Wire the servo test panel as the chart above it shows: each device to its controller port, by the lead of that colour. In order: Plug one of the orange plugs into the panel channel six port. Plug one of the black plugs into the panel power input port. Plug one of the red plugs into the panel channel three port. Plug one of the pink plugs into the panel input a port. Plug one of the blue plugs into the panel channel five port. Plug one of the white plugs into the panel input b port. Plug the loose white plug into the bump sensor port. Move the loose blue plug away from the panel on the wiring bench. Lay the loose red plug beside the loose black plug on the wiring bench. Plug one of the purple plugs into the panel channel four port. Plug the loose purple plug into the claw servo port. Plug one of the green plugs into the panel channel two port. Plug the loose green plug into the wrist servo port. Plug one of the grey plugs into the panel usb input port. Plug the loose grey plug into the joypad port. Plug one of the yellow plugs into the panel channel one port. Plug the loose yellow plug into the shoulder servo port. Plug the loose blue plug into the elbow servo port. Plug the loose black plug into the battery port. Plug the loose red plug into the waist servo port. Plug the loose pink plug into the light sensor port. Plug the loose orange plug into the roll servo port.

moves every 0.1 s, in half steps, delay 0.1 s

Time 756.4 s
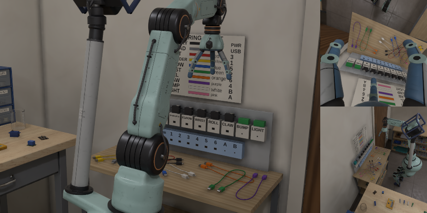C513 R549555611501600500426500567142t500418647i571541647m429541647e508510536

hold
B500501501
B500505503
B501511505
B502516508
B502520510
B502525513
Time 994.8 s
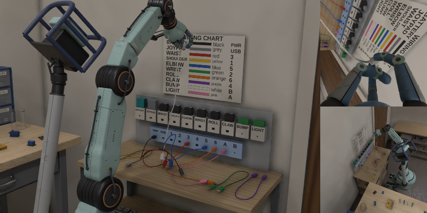C513 R526532657541562567533422553021t500528602i512501642m486503643e464556568

hold
hold
hold
hold
hold
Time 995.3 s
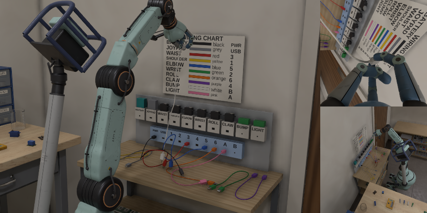C513 R526532657541562567533422553021t500528602i512501642m486503643e464556568

hold
R504512498499500502500
R508526494495500503500
R515546486489500506500
R520564483484500510500
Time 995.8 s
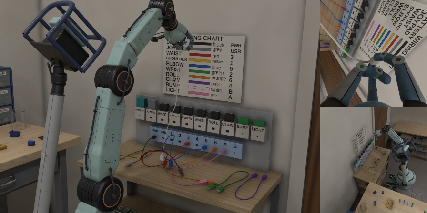C513 R527537656540565565534424555021t500528602i512501642m486503643e463555566

R523572480482500511500
R524578478481500513500
R524580476481502513500
R525580477480502511500
R530576478482500511500
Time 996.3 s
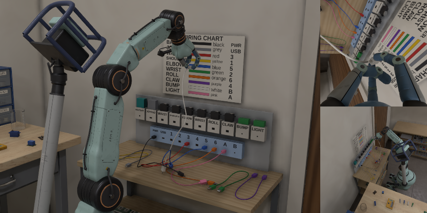C513 R533558650532579553542438567021t500528602i512501642m486503643e462555566

R532576478484500510500
R537576476486500507500
R537574476489500506500
R538572477488500508500
R535566480489500506500
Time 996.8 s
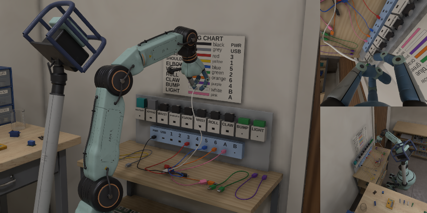C513 R542579644525587542546451574021t500528602i512501642m486503643e464556568

R526548485492500503500
R516530487495500503500
R507514495
hold
R500500500498502499500
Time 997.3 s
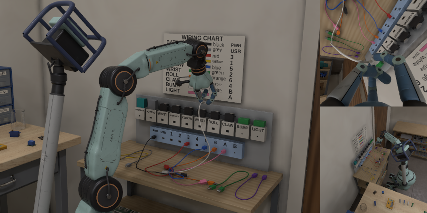C513 R547589641522590537547456577021t500528602i512501642m486503643e466557569

hold
R500500500500500500500
hold
hold
hold
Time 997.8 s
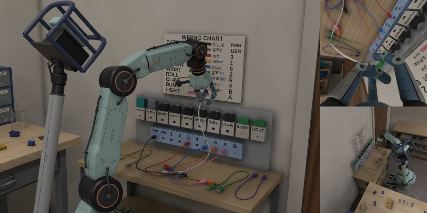C513 R548589641523590537547457577021t500528602i512501642m486503643e466557569

hold
R506512502501500498500
R516528503504500498500
R526554504505502497500
R536578504507502495500
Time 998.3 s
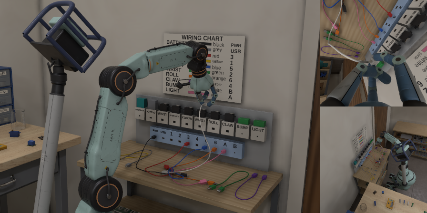C513 R550593641524589539547455576021t500528602i512501642m486503643e466556569

R542592507508504494500
R547598506509504492500
R547602506511504494500
R546600508511504494500
R546602508509502492500
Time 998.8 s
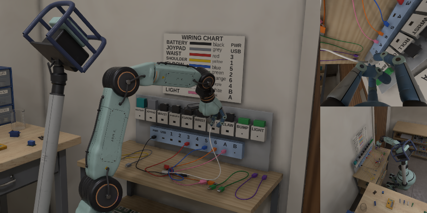C513 R562619644529584545547446570021t500528602i512501642m486503643e471558572

R546600508509502492500
R546596508509504492500
R543590511509504492500
R538572520507502495500
R532552525504502495500
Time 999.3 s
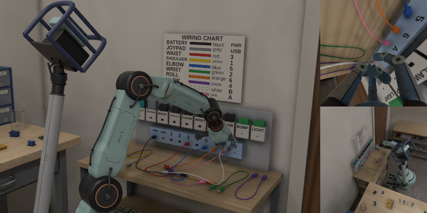C513 R574645647535578551545438564021t500528602i512501642m486503643e483563578

R522530524
R513514516501500498500
R505504510
R502500504
hold
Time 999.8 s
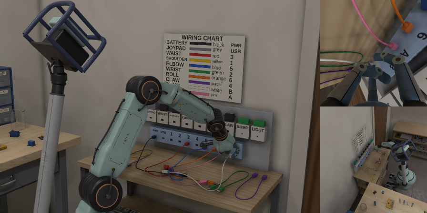C513 R579651652536577552544437563021t500528602i512501642m486503643e487566581

hold
hold
R505500510505498497500
R510500516510498495500
R511502518508498494500
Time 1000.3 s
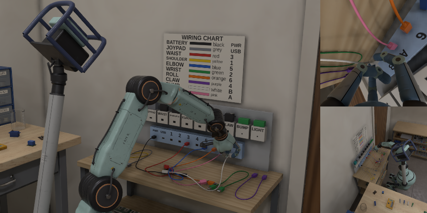C513 R579651653537575554543434562021t500528602i512501642m486503643e488567581

R510500516
R508500515
R508500512
R508500512
R506500511501500498500
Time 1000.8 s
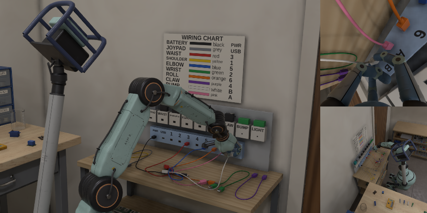C513 R582651657538573556541432561020t500528602i512501642m486502643e490568583

hold
hold
R502500504
hold
hold
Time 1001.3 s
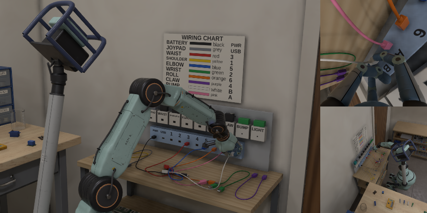C513 R582651658539573557541431560020t500528602i512500641m486501642e490568583

hold
R505502504
R506502505
R503500505
R502500504
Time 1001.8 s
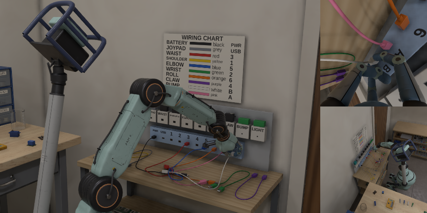C513 R583651659539573557541431560020t500528602i512500641m486501642e491569583

hold
hold
R502500501
hold
R502500501
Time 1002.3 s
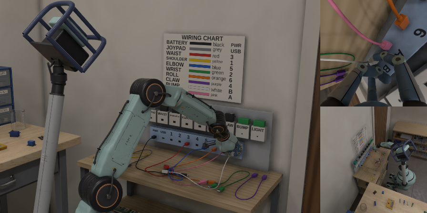C513 R583651659539573557541431560020t500528602i512500641m486501642e491569583

hold
hold
Ri508505499m493505499
Ri507505499
Rm493506498
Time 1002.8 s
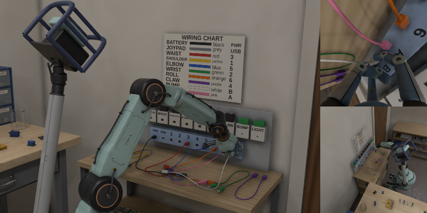C513 R583651659539572557541431560025t500528602i515503640m483503641e491569584

R500500500t500500498i508505498m492505498
Ri506506503m495505503
Ri502505505m500504504
Ri496502503m506502503
Ri496501503m505501503
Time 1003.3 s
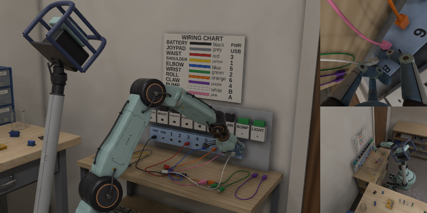C513 R583651659539573557541431560035t500528600i521510643m478510644e491569584

Rt500500501i499501503m502501503
Rt500500502m500501503
Ri501501502
hold
R498500499
R495500490i499500500
R490500484499500504500
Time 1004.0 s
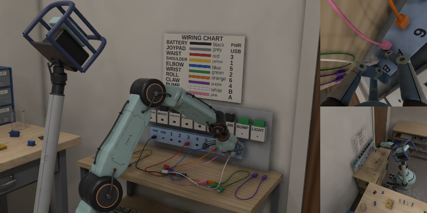C513 R582651658539573557541431560034t500528602i520511646m480511647e490568583

R489500482492498512500
R490500481486494519500
R493500483483492523500
R498500487485494521500
R498500493491496513500
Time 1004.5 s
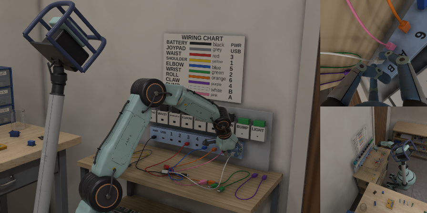C513 R580651653526582550547444568033t500528602i520511646m480511647e493570583

R500502497496498505500
R500500500
hold
Ri491495500m508495500
Rm509495500
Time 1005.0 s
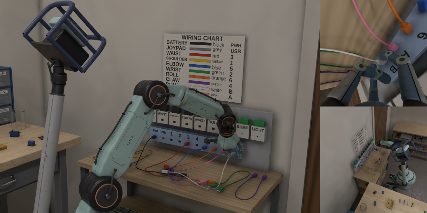C513 R580651653522585548548448571032t500528602i519511647m481511647e494570583

Rm509495500
hold
Ri498499500
hold
hold
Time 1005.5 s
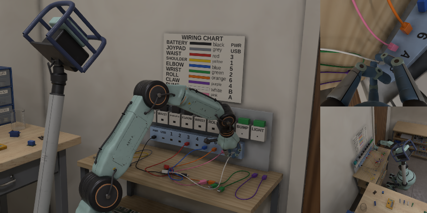C513 R580651653522585548548448571019t500528602i511506647m489506647e494570583

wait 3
R502498504
R503498508
R505498510
R508496512m501502500
R508496515t500500499i499503501m502506500
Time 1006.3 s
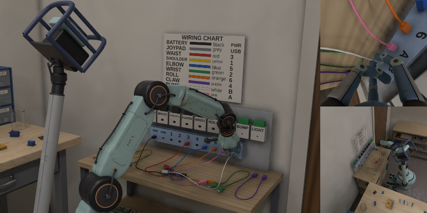C513 R580651654522585548548448571017t500528602i511503646m489502646e495571584

R510498516t500500498i498508502m502511501
R513498519i498514502m502516502
R513496519i500517503m499518503
R513496519i503519504m496520505
R510498516
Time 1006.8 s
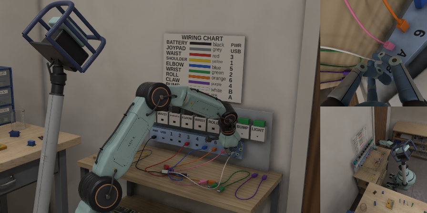C513 R581650656521585547548449571017t500528600i510500645m489500645e496573585

R510500516
R510504513
R502502504t500500502i501511503m502512503
R495500493i501517504m503516504
R492496488t500500499i502519505m503516504
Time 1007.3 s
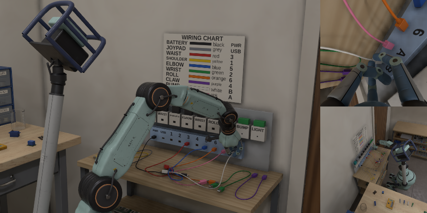C513 R581650656521585547548449571017t500528601i510502645m489501645e496572585

R489492485i502519504m503516503
R492492491i503514503m504513501
Ri502502500m503504499
Rt500500501i500489498m501495497
R502500501i499486497m495488497
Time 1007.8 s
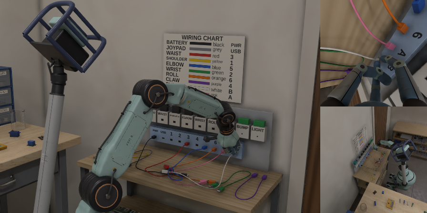C513 R579649653522585548548448571029t500528600i512520650m493515648e493570583

Rt500500502i512497499m489500500
Rt500500502i510501499m490503500
Ri509503499m491507501
Ri505502499m493503500
Rm494501500
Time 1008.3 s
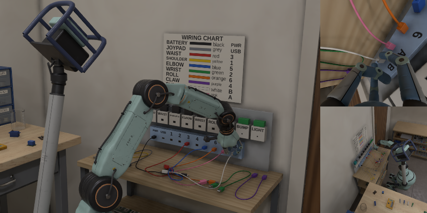C513 R579649653522585548548448571034t500528602i521512647m482513647e493570583

hold
hold
hold
hold
hold
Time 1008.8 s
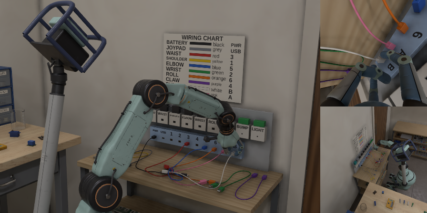C513 R579649653522585548548448571038t500528603i523514647m477513647e493570583

R497492492
R490482484
R476472476499498502500
R460466470496494502500
R438472473493486502500
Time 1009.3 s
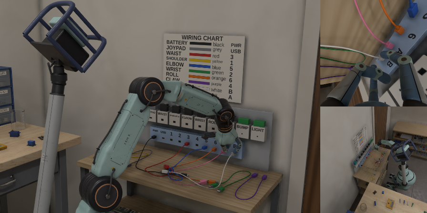C513 R574643648521586548547449572038t500528603i523514647m477513647e487566580

R418484482490478502500
R406492490489474504500
R400496493487472502500
R400498496487470502500
R399500498487470502500
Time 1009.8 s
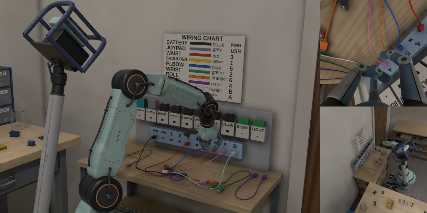C513 R548641644509590542528457586038t500528603i523514647m477513647e473559573

R399500495487472500500
R399500495487472500500
R400502496487472500500
R402506497489472501500
R420514497490476502500
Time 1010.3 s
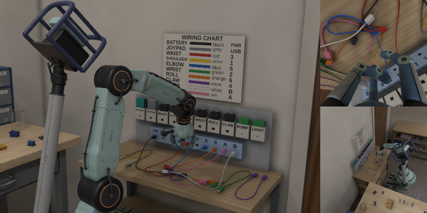C513 R521642642501594533503467594038t500528603i523514647m477513647e461555565

R443520499492484501500
R469522499496492499500
R487518500
R497512500499498502500
hold
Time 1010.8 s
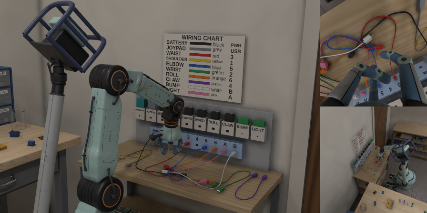C513 R512647641499596529495471595038t500528603i523514647m477513647e460555563

hold
hold
hold
R501506490
R498514477500502500500
R497522463500504500500
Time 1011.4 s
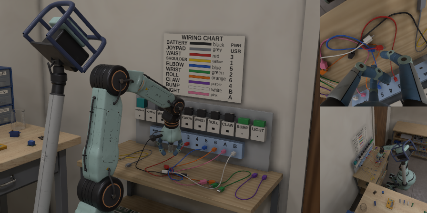C513 R513648640498596529496471596038t500528603i523514647m477513647e459555562

R497528455500504500500
R496530452500504500500
R496530452500504500500
R497524461500504500500
R497516473
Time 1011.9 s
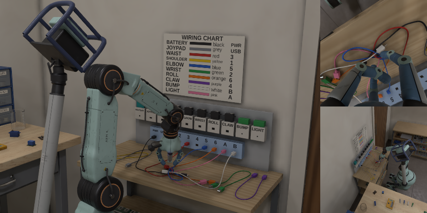C513 R512655628499595530499470595038t500528603i523514647m477513647e454554559

R499508486
hold
hold
R500500500
hold
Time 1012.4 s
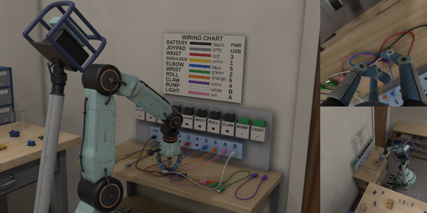C513 R512657625499596530500470596038t500528603i523514647m477513647e454554559

hold
R500506500500502500500
R500512500
R500516500
R500522500
R501526498
R501524498
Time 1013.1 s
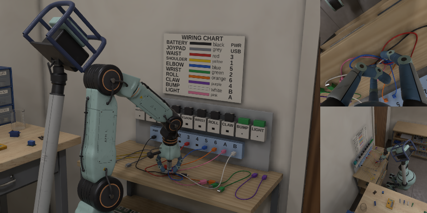C513 R511661625500596529501471596038t500528603i523514647m477513647e456554561

R500518500
R500514500
hold
R500502500
hold
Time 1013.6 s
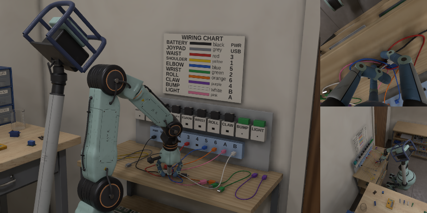C513 R512665625500596530501470596038t500528603i523514647m477513647e458554562

hold
hold
Ri492495502m509495501
Ri489494499m511494499
Ri488493498m512493498
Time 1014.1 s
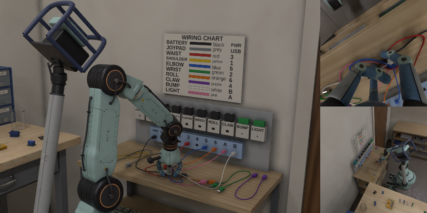C513 R512665625500596530501470596034t500528603i521512648m480512648e458554562

Ri486492495m514492495
Ri487492495m513492495
Ri489494496
hold
hold
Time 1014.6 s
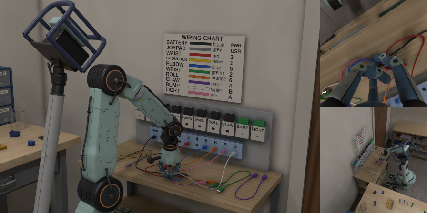C513 R512665625500596530501470596014t500528603i508503645m492502645e458554562

Rt500500498
hold
Ri493498496
hold
hold
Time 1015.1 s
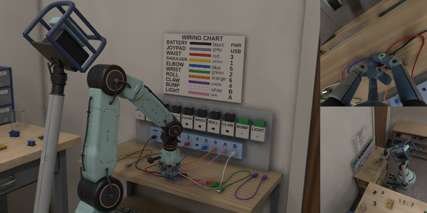C513 R512665625500596530501470596014t500528601i508502645m492502645e458554562

R500492500t500500501
R500484500
R497476503t500500502
R495472506t500500501
R493478508
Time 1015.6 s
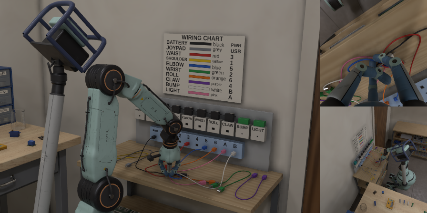C513 R511662625500596530501470596013t500528602i508502645m492501645e456554561

R495484506t500500499
R496492505t500500498
hold
R500500500
hold
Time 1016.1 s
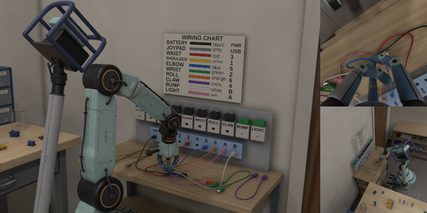C513 R510658627500596530501470596013t500528601i508502645m492501645e455554559

Rt500500501
hold
Rt500500502
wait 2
R493498505501502498500t500500499
R487494510501504498500t500500498
